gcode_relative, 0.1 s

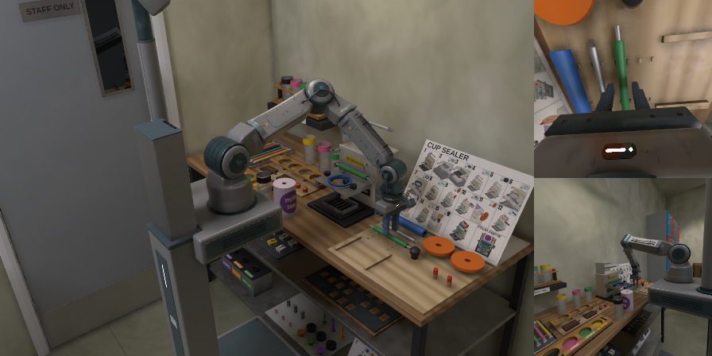R 521 -263 806, 0 -1 -100, -100 0 0, 32. Base. Camera -618 -1255 1785, 49 75 -46, 82 -57 -7

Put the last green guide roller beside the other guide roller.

G91 G1 X-0.1 Y0.6 Z-6.0
